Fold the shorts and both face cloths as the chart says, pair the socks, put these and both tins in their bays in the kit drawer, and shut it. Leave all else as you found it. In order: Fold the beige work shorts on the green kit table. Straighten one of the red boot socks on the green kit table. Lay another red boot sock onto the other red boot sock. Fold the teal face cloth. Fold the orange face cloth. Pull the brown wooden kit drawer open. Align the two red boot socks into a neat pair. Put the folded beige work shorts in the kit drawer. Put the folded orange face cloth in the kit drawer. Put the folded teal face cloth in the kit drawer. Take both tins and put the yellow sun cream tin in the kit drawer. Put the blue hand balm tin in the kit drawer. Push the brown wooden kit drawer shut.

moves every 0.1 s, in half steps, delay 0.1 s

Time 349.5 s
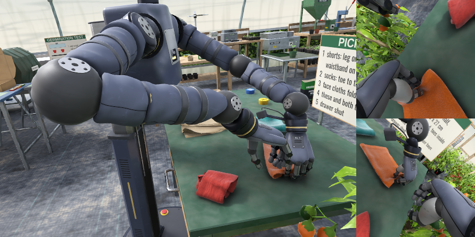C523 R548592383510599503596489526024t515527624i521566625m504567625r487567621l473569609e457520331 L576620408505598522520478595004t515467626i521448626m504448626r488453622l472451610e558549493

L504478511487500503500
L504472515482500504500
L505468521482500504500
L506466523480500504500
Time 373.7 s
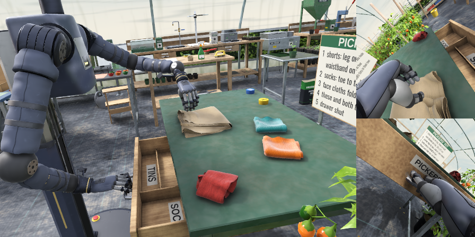C523 R426661447554584508583446512000t564596580i523583606m505584611r487581607l467605602e383579382 L500598516506598480470521593027t515474624i521433625m504432625r487432622l472430609e427548593

R461498494500500504500
R469498496498500504500
hold
R487498498501500498500
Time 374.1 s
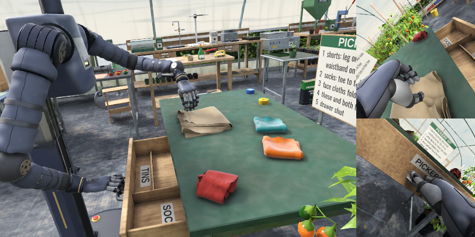C523 R419661445549587507586451513000t564596580i523583606m505584611r487581606l467605602e380577380 L500598516506598480470521593027t515474624i521433625m504432625r487432622l472430609e427548593

hold
hold
R484498496503498499500
R478496496504496502500
R468494493505494503500
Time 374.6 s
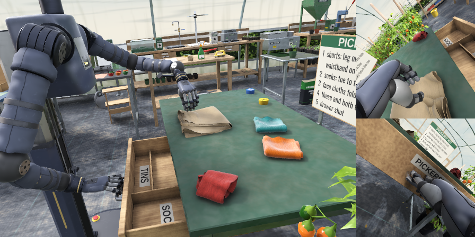C523 R418661445548587508586451513000t564596580i523583606m505584611r487581606l467605602e380576380 L500598516506598480470521593027t515474624i521433625m504432625r487432622l472430609e427548593

R460494491509494504500
R453494490510492507500
R452492489511490505500r500499500e504486478
R451492487511490505500l500499500
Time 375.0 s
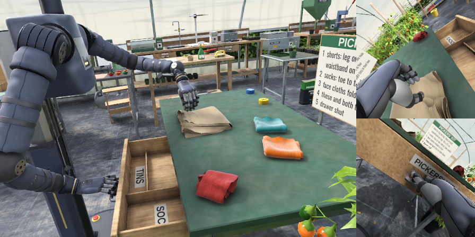C523 R412661444543589515588455515000t564596580i524584607m505584611r487579606l467605602e380574376 L500598517506598480470521593027t515474624i521433625m504432625r487432622l472430609e427548593

R453492487511490505500i499496498
R452490489509492504500l501499501
R451492487507496504500l500502499
R451492487507496504500l499504498
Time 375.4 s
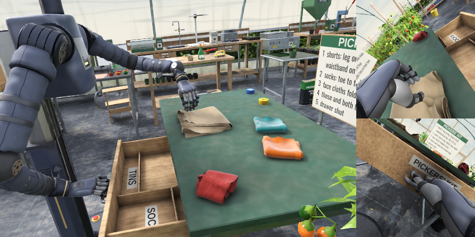C523 R403660443536590523589459519000t564596580i524584608m505584611r487579606l468604603e380571372 L500598517506598480470521593027t515474624i521433625m504432625r487432622l472430609e427548593

R451490487507496504500
R451488487504498504500l499501499
R451488487505498503500l500499500
R453490487505496503500
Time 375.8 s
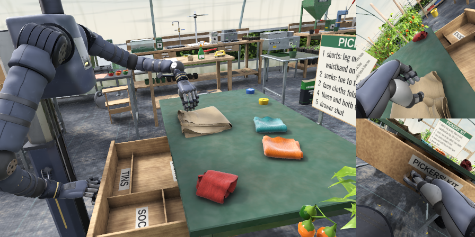C523 R394660441531592526591464520000t564596580i524585608m505584611r487579606l467606601e379570371 L500598517506598480470521593027t515474624i521433625m504432625r487432622l472430609e427548593

R457490487505496503500
R465490489i500496497l498504497
R471492490505500498500l498505497
Rl498505497
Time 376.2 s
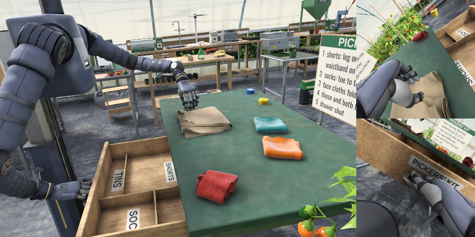C523 R387659440527592528592467522000t564596580i523585608m505584611r487579606l468603603e377568370 L500598517506598480470521593027t515474624i521433625m504432625r487432622l472430609e427548593

R487490494504500497500l498505497
Rl500502499
Rl501500500
R491492496l501498501
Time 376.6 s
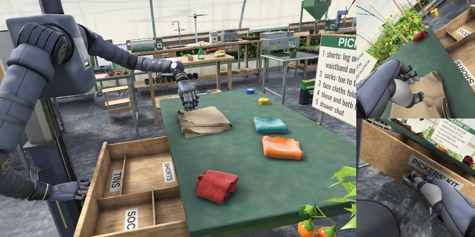C523 R385659440526592529592468522000t564596580i524586608m505584611r487579606l467607601e377568370 L500598517506598480470521593027t515474624i521433625m504432625r487432622l472430609e427548593

R483492494l502497502
R472494493
R466494492l500499500
R468496493l499500500
R476496495l498501500
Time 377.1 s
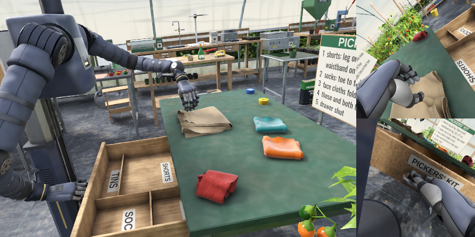C523 R382660439526592529592467522000t564596580i524586608m505584611r487579606l468604602e375568371 L500598517506598480470521593027t515474624i521433625m504432625r487432622l472430609e427548593

Rl497502499
Rl498502499
hold
R491494496l501500500
R482494496l503498501
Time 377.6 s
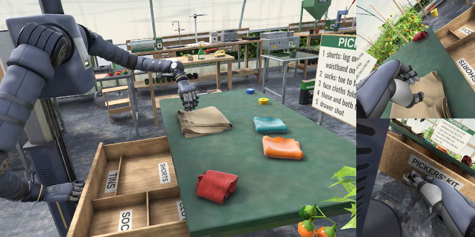C523 R380660439526592529592467521000t564596580i524586608m505584611r487579606l466606601e375568371 L500598517506598480470521593027t515474624i521433625m504432625r487432622l472430609e427548593

R472494493l504497502
R466494492l504496502
R468494493l502497502
R477494493l499499501
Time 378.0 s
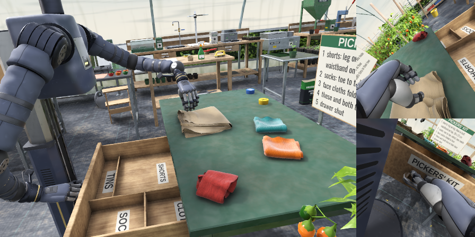C523 R377660439526592529592467521000t564596580i524586608m505584611r487579606l470604602e373568372 L500598516506598480470521593027t515474624i521433625m504432625r487432622l472430609e427548593

Rl496500500
Rl494500500
Rl494502499
R488496496l495504497
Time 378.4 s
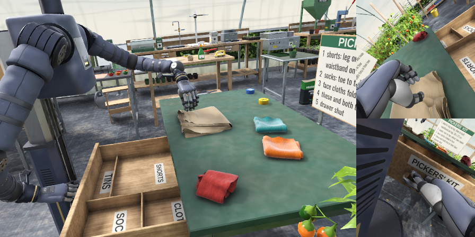C523 R376660438527592529592467522000t564596580i524586608m505584611r487579606l467603603e372568372 L500598517506598480470521593027t515474624i521433625m504432625r487432622l472430609e427548593

R480496495l498505497
R472494493l503503498
R468494493l504499501
R470494494l507496503
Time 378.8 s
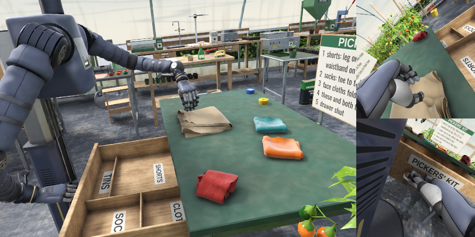C523 R374660438526592529592467521000t564596580i524587608m505584611r487579606l464607600e371568373 L500598516506598480470521593027t515474624i521433625m504432625r487432622l472430609e427548593

R476494495
Rl503496502
Rl500496502
Rl497495503
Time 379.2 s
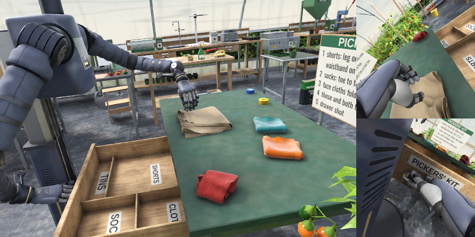C523 R371660438526592529592467521000t564596580i524586608m505584611r487579606l470602603e370568374 L500598516506598480470521593027t515474624i521433625m504432625r487432622l472430609e427548593

R488494496l495494503
R480494495l494495503
R472496493l495498501
R469496491l498500500
R469496491l501504498
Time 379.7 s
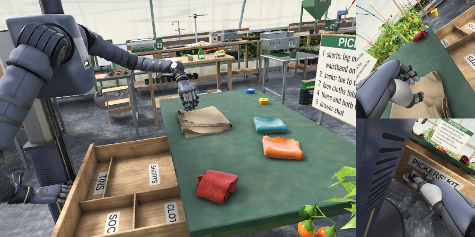C523 R369660437527592529592467522000t564596580i523585608m505584611r487579606l465600605e369568375 L500598517506598480470521593027t515474624i521433625m504432625r487432622l472430609e427548593

Rl504507496
Rl505508495
R491494496l503506496
Rl502503498
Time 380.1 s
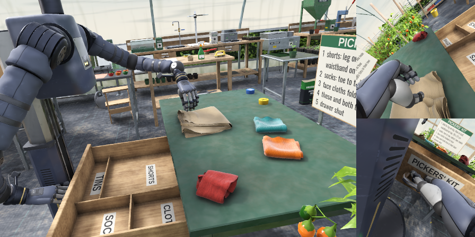C523 R366660437527592529592467522000t564596580i524586608m505584611r487579606l468606601e368568376 L499598516506598480470521593027t515474624i521433625m504432625r487432622l472430609e427548593

R491494496l501501499
R483494494l500498501
R472494493l498495503
R466494492l497495503
